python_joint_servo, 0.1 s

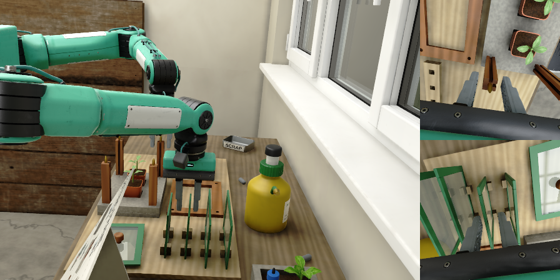R joints 99 39 -107 87 -83 79 -43, 660 -236 118, 0 0 -100, -100 1 0, 26. L joints 97 29 -98 101 95 -84 -19, 569 85 148, 0 0 -100, -100 1 0, 36. Torso joints 573. Base. Camera 668 -1088 567, 4 95 -32, 100 -2 6
right.servo_j([1.726, 0.679, -1.867, 1.523, -1.442, 1.376, -0.749])
right.gripper.move(0.026)
left.servo_j([1.689, 0.511, -1.708, 1.763, 1.656, -1.471, -0.336])
left.gripper.move(0.036)
torso.move(0.573)
base.move(0.000, 0.000, 0.000)

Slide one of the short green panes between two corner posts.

right.servo_j([1.724, 0.677, -1.886, 1.525, -1.442, 1.355, -0.743])
left.servo_j([1.758, 0.538, -1.692, 1.786, 1.720, -1.510, -0.343])
base.move(0.000, 0.000, -0.001)
